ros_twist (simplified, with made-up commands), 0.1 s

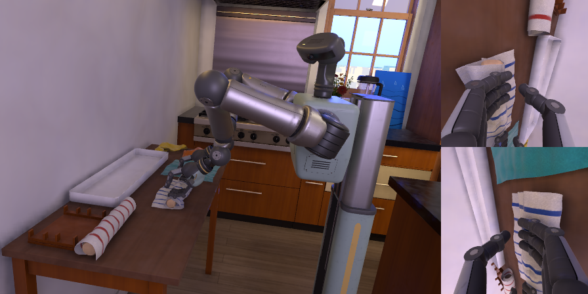R 563 -100 61, 74 -2 -67, -67 0 -74, 13, tips 0 -16 145, 23 14 147, 0 14 146, -23 14 146. L 561 72 62, 75 -2 -66, 66 0 75, 12, tips 0 16 145, 23 -13 146, 0 -13 146, -23 -14 146. Base. Camera 268 1153 545, 11 -96 -27, -99 -13 8

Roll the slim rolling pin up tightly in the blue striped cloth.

right_twist: {linear: {x: 0.051, y: -0.003, z: 0.000}, angular: {x: -0.03, y: -0.07, z: -0.01}}
right_gripper: {position: 0.015}
right_thumb: {thumb_x: 0.000, thumb_y: 0.000, thumb_z: 0.000}
right_index: {index_x: 0.000, index_y: 0.000, index_z: 0.000}
right_middle: {middle_x: 0.000, middle_y: 0.000, middle_z: 0.000}
right_ring: {ring_x: 0.000, ring_y: 0.011, ring_z: 0.003}
left_twist: {linear: {x: 0.049, y: -0.002, z: 0.003}, angular: {x: 0.01, y: -0.08, z: -0.01}}
left_gripper: {position: 0.015}
left_thumb: {thumb_x: 0.000, thumb_y: 0.000, thumb_z: 0.000}
left_index: {index_x: 0.000, index_y: 0.000, index_z: 0.000}
left_middle: {middle_x: 0.000, middle_y: 0.000, middle_z: 0.000}
left_ring: {ring_x: 0.000, ring_y: 0.000, ring_z: 0.000}
cmd_vel: {linear: {x: 0.000, y: 0.000}, angular: {z: 0.00}}
